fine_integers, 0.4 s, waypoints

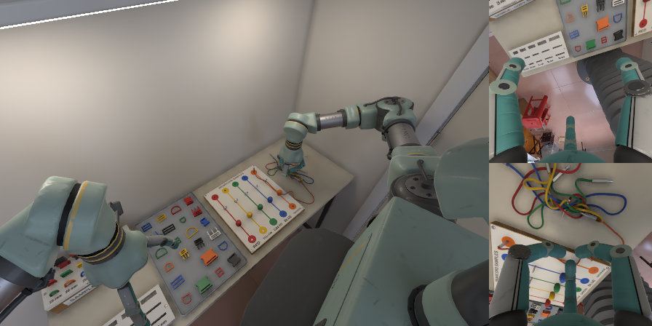R 398 -436 840, 1 0 -100, -95 32 -1, 17, tips 0 -16 133, 14 8 133, -14 8 133. L 405 170 1071, 0 0 -100, 0 -100 0, 142, tips 0 82 147, 71 -41 147, -71 -41 147. Base. Camera 159 149 1537, 43 -54 -73, -78 -62 -1
39781,-43609,84020,-18372,25456,-107,1677,0,-1625,13293,1392,823,13260,-1444,843,13282,40467,17049,107069,-31406,-3,36,14210,0,8201,14657,7109,-4105,14653,-7109,-4104,14653,0,0,0

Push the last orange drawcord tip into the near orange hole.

32251,-45833,80115,-21914,22503,39,1650,0,-1624,13294,1365,818,13244,-1430,843,13288,40443,17045,107069,-31405,-1,45,14210,0,8201,14656,7109,-4105,14652,-7109,-4104,14653,2,3,2
